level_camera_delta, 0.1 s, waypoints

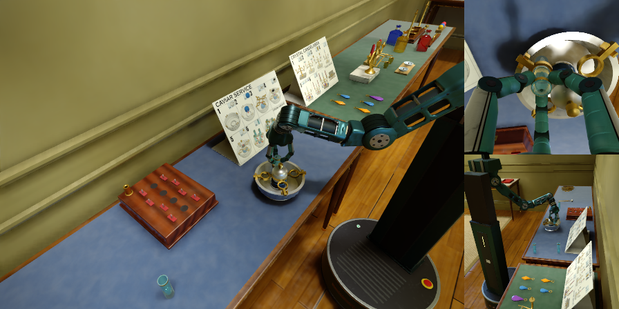R 148 675 746, 0 100 0, 18 0 -98, 22, tips 0 -19 152, 17 10 152, -17 10 152. Base. Camera 788, -3 66 75, 100 4 0

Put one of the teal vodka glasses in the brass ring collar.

R500500500500500500505t500497500i503501500m497501500 B499500499
